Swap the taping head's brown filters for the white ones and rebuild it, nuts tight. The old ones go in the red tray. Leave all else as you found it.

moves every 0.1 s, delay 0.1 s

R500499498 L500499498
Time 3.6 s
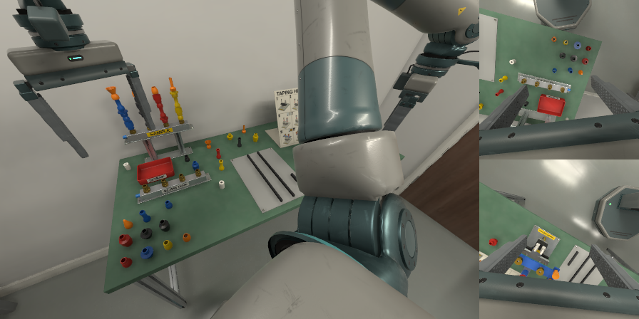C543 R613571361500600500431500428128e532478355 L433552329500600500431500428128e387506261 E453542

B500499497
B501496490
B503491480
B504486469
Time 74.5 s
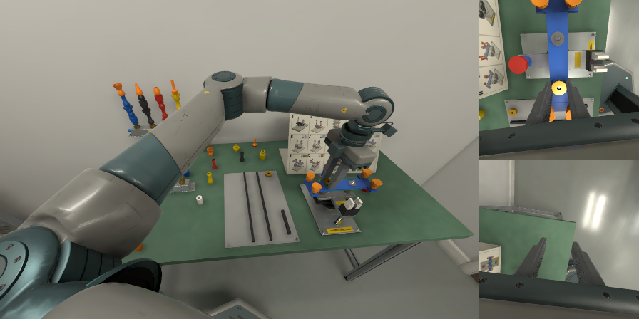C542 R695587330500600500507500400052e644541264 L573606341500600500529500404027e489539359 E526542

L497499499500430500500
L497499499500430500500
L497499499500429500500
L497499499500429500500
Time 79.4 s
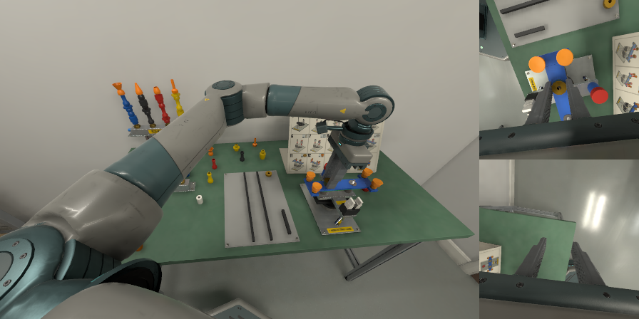C542 R695587330500600500507500400052e644541265 L573606341500600500495500600028e489544359 E526542

L498499500500431500500
L498499500500430500500
L498499500500429500500
L498499500500429500500
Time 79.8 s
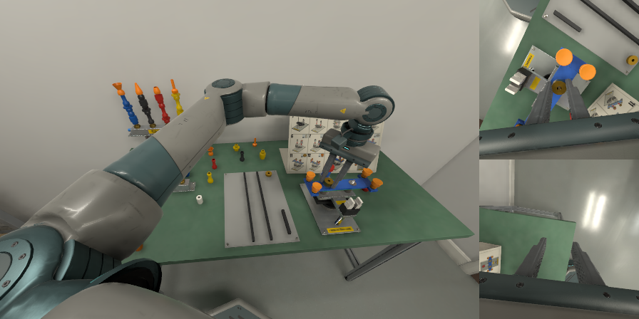C542 R695587330500600500507500400052e644541265 L573605341500600500423500564027e489543359 E526542

L498499500500430500500
L498499500500430500500
L498499500500430500500
L498499500499429500500
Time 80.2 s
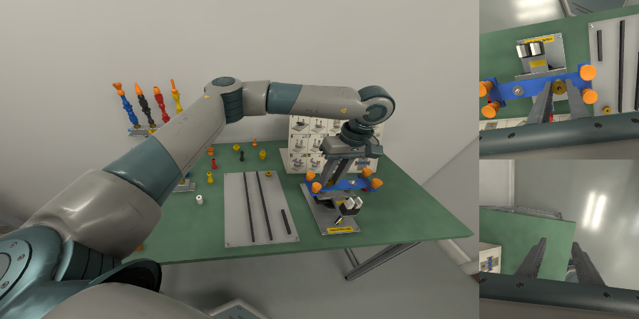C542 R695587330500600500507500400052e644541265 L573605341500600500401500484027e489542359 E526542

L498499500499429500500e502495499
L498499500500429500500
L497499500500430500500
L497499500500430500500
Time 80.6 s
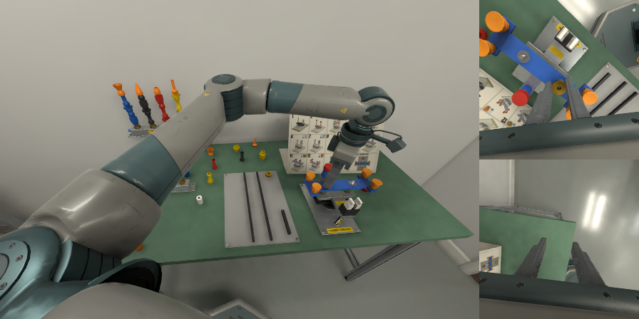C542 R695587330500600500507500400052e644541265 L573606341500600500447500415027e489540359 E526542

L497499500500430500500
L497499499500430500500
L497499499500429500500
L497499499500429500500
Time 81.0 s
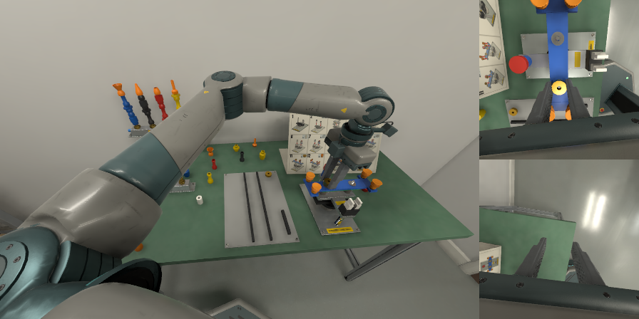C542 R695588330500600500507500400052e644541264 L573606341500600500529500404027e489539359 E526542

L497499499499430500500
L497499499499430500500e502492498
L497499499500430500500
L497499499500429500500
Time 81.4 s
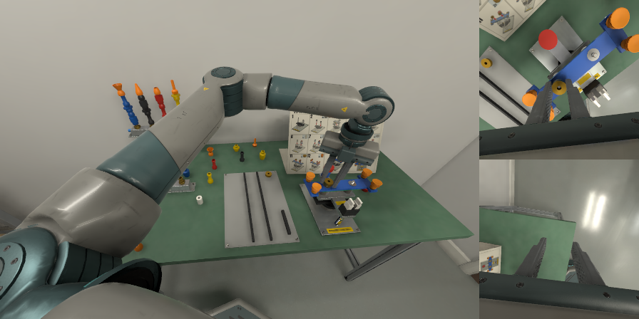C542 R695588329500600500507500400052e644541264 L573606341500600500591500459027e489536359 E526542

L498499499500430500500
L498499499500430500500
L498499499500430500500
L498499499500430500500
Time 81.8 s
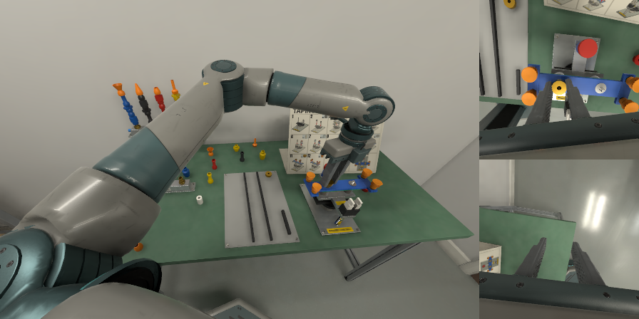C542 R695587329500600500507500400052e644541264 L573606341500600500591500541027e489533358 E526542

L498499499500446500500
L498499499500469500510
hold
L499499499500499500500
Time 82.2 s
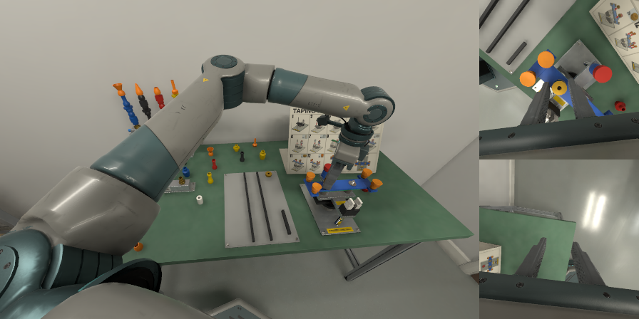C542 R695588330500600500507500400052e644541264 L573606341500600500553500585037e489530357 E526542

L499499499500517500500
L499499499500541500500
L499499500500561499500
L498499500500569499500
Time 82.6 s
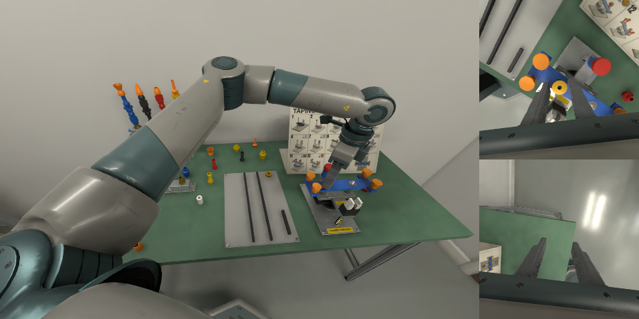C542 R695587330500600500507500400052e644541264 L573606341500600500574500567037e490531357 E526542

L498499500500571500500
L498499499500572500500
L499499499500572500500
L499499499500572500500
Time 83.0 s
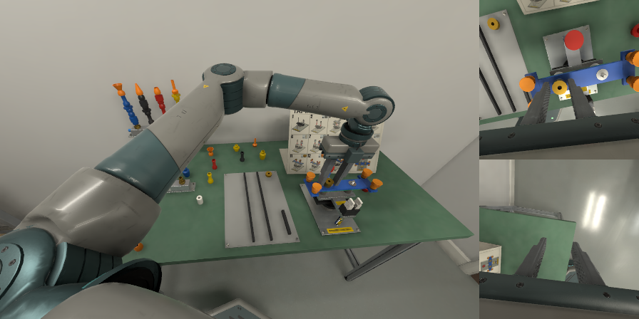C542 R695587330500600500507500400052e644541264 L573606341500600500599500487037e489534358 E526542

L499499500500571500500
L498499500500571499500
L498499500500571499500
L498500499500570499500
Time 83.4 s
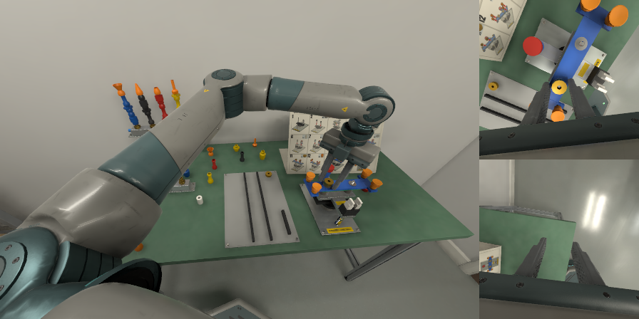C542 R695588330500600500507500400052e644541264 L573606341500600500555500416037e489538359 E526542

L499499499501569500500
L499499499501568500500e503503499
L499499499500568500500
L499499499500568500500
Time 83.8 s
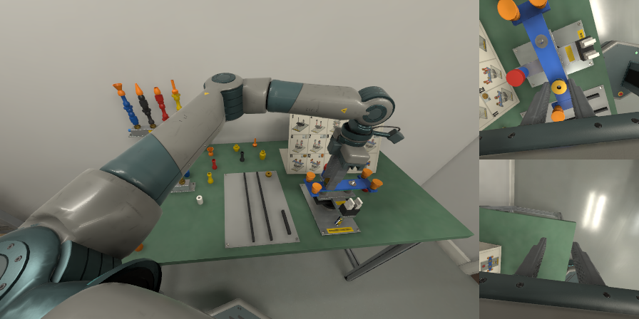C542 R695588329500600500507500400052e644541264 L573606341500600500474500403037e489540359 E526542

L498499500500568500500
L498499500500568500500
L498499499500568500500
L499499499500568500500
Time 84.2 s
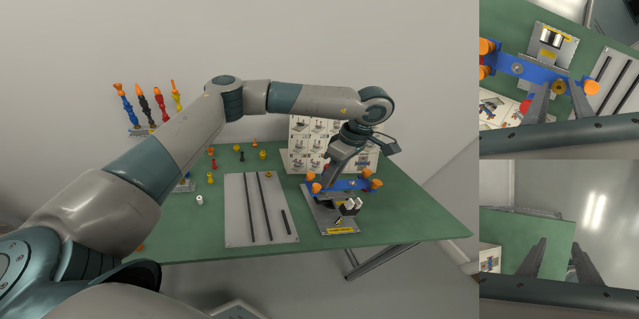C542 R695587329500600500507500400052e644541264 L573606341500600500412500453037e489541359 E526542

L499499499500568500500
L499499500500568500500
L499499500500568500500
L498499499500568500500
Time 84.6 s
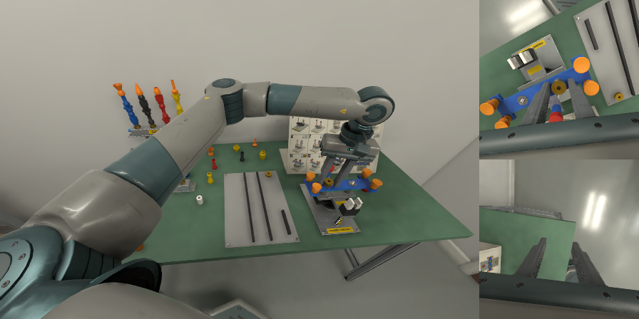C542 R695587330500600500507500400052e644541264 L573606341500600500406500533037e490543359 E526542

L498499499500568500500
L498499499500568500500
L498499500500566500487
L499499499500548499500
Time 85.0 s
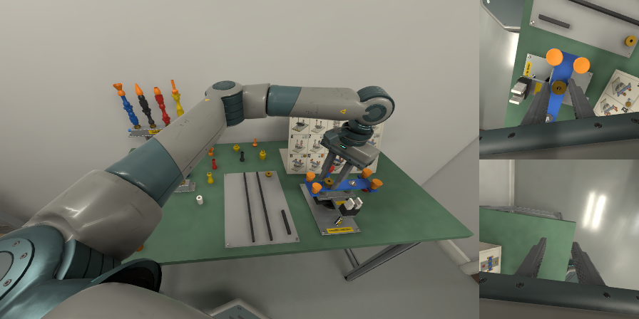C542 R695587330500600500507500400052e644541264 L573606341500600500460500592037e490544359 E526542

hold
L499499500501508499500
hold
L499499500500500500495
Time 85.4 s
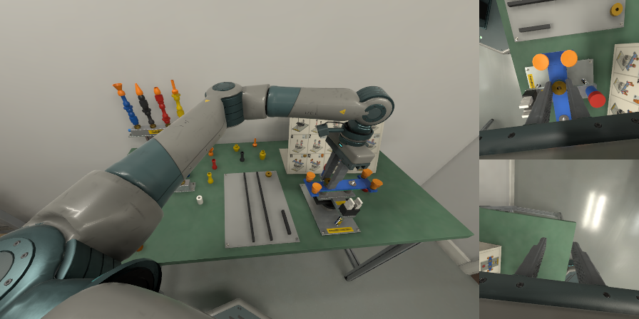C542 R695587329500600500507500400052e644541264 L573606341500600500491500600028e490545359 E526542

hold
hold
hold
L499499499500477500500
L499499499500454500500
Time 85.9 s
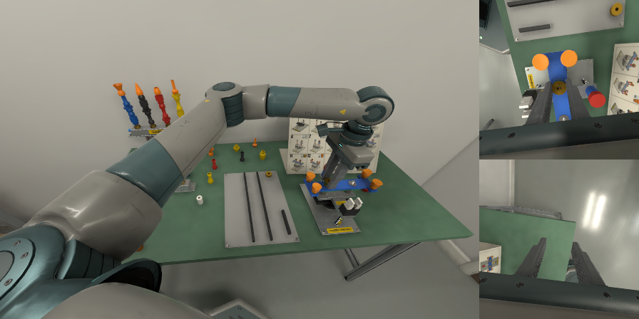C542 R696587330500600500507500400052e644541265 L573606341500600500490500600027e490545359 E526542

L499499499500437500500
L499499500500433500500e501494499
L498499500500432500500
L498499500500432500500
